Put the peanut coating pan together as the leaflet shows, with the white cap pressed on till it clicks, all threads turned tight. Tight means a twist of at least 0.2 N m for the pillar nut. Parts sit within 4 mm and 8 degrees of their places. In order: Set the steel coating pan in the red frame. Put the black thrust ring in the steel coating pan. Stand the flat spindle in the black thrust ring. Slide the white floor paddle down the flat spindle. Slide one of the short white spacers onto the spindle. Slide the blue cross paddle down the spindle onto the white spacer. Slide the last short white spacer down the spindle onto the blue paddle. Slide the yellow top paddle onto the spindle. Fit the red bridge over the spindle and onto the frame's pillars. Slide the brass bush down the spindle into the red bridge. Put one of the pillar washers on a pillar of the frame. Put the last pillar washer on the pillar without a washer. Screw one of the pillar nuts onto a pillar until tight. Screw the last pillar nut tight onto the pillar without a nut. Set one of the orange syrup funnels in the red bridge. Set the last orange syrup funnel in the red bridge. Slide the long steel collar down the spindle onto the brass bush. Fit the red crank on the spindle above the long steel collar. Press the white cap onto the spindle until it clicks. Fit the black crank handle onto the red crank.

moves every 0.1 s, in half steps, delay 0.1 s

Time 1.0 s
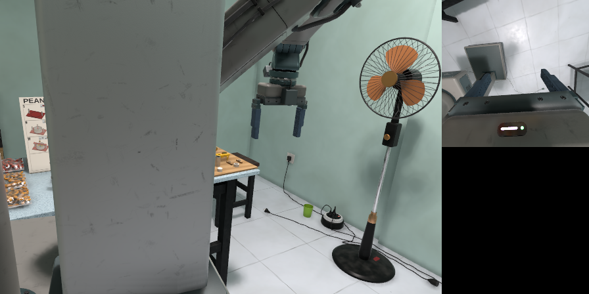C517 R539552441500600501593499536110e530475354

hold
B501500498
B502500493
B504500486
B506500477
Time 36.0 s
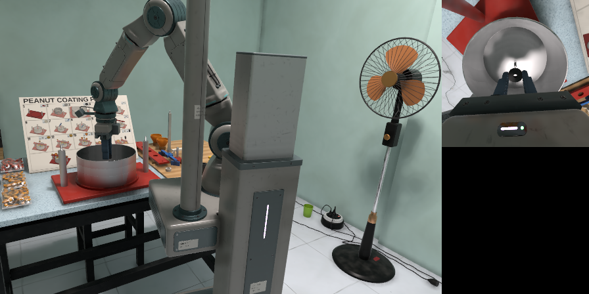C517 R404599517498600502490498600029e461482482

R500518500
R502532500
R502538500
R500534500
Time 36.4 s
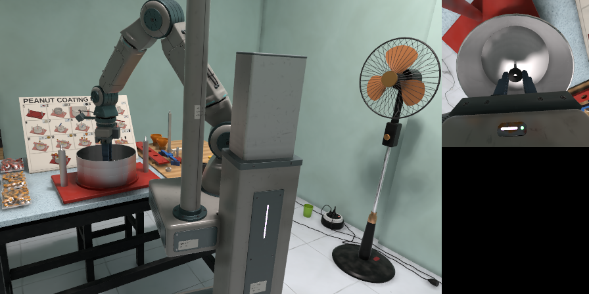C517 R404605517499600502490498600029e458484483

R500524500
R500516500
R500512500
R500512500
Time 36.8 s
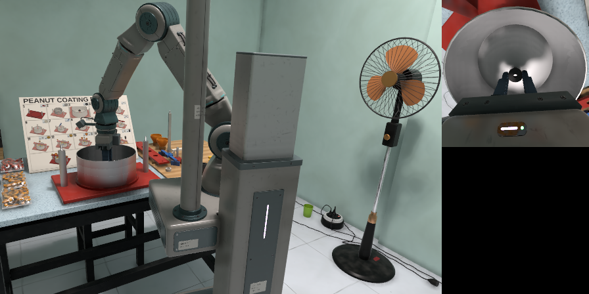C517 R404609517499600502490498600029e455486484

R500510500
R500510500
R500510500
hold
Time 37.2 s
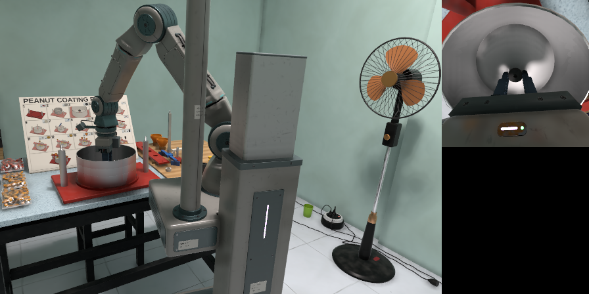C517 R404612517499600502490498600029e454487485

hold
hold
R500512502
R500526502
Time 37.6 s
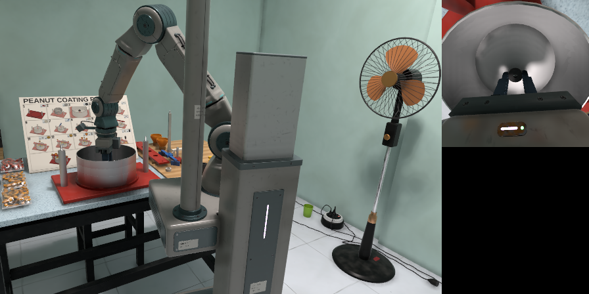C517 R404614518498600502490498600029e453488485

R500530500
R502524500
R502512500
hold
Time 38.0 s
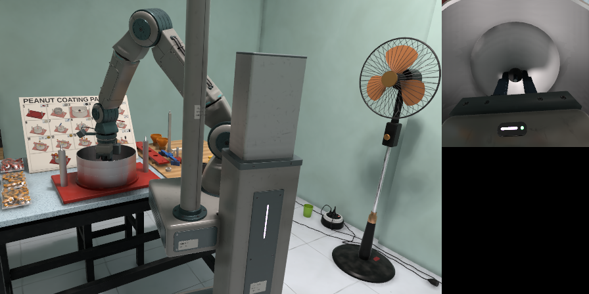C517 R404618517498600502490498600029e450490486

hold
R500500500500500500516
hold
hold
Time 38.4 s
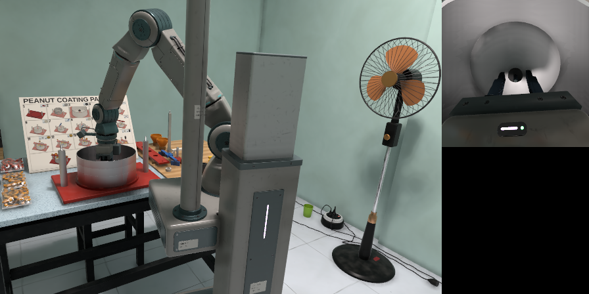C517 R404618517498600502490498600045e450490486

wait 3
R500484500
R500462500e519482482
R502432500
R502410502
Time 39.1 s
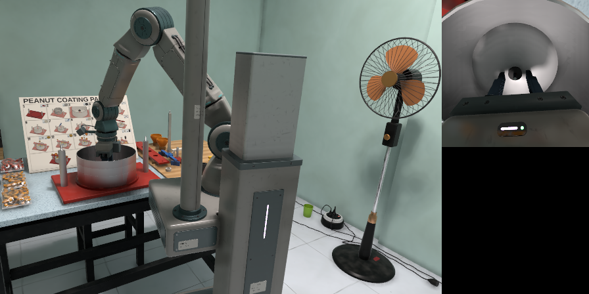C517 R404610517498600502490498600045e454487484

R512398522500496500500
R524398546500492500497
R538420577500488498500
R550444599500484498500
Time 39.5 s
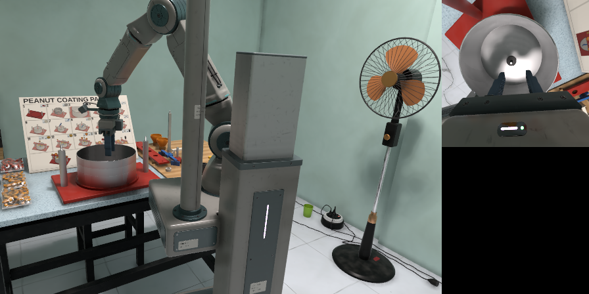C517 R408591524498600502486498599042e468479485

R554458608500480500500
R558460608500480500500
R555460606500480500500e514500532
R555460606500480500496
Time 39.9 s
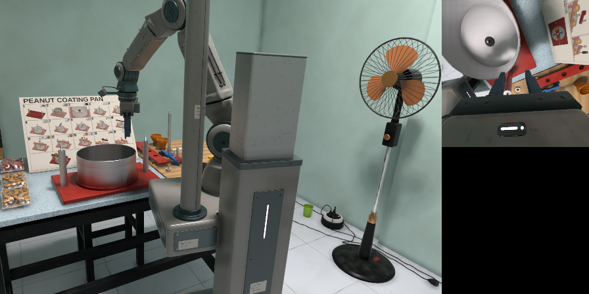C517 R419581547498600502473498596042e473477493

R556460608500480500500
R558460610500482498500
R556460608500482498500
R555460606502480500497
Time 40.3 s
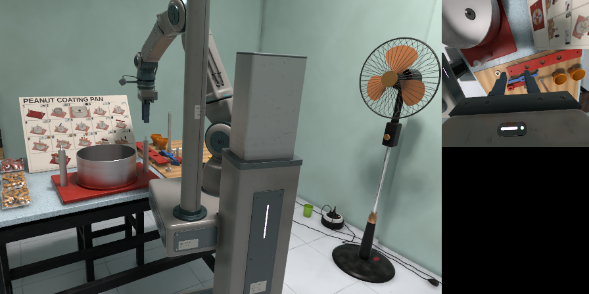C517 R433572573499600501457499590038e474479503

R556460608502480500500
R555462606500482500500
R550470599500482500500
R544482586500484500500e495528554
